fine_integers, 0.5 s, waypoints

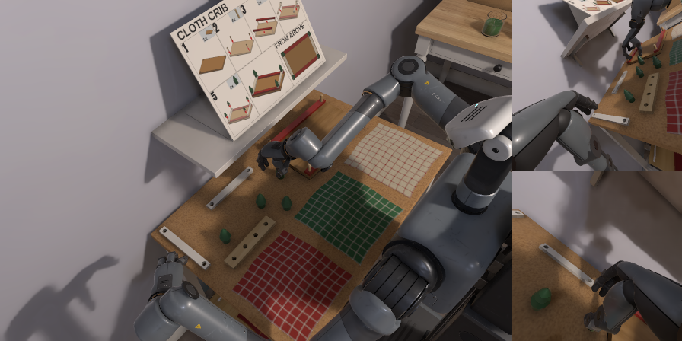R 587 38 94, 7 1 -100, 100 4 7, 40, tips 16 18 124, 26 75 125, 6 76 125, -13 40 67. L 483 487 147, 21 -16 -97, -77 58 -26, 96, tips 17 13 122, 29 -106 123, 6 -107 125, -18 -107 121. Base. Camera 15 584 1058, 49 -41 -77, -72 -69 -9
58730,3770,9387,21418,22331,807,4024,1630,1835,12395,2604,7456,12502,560,7562,12475,-1312,4041,6664,48263,48663,14722,-13465,26875,-3559,9600,1686,1264,12196,2906,-10598,12349,560,-10690,12459,-1799,-10702,12099,0,0,0

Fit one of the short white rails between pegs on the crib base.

67813,13075,5982,21648,22354,616,4068,1641,1837,12399,2626,7438,12499,560,7556,12479,-1329,4039,6674,48288,48697,14685,-13468,26879,-3565,9600,1684,1263,12196,2906,-10598,12349,560,-10690,12459,-1799,-10702,12099,15,0,4
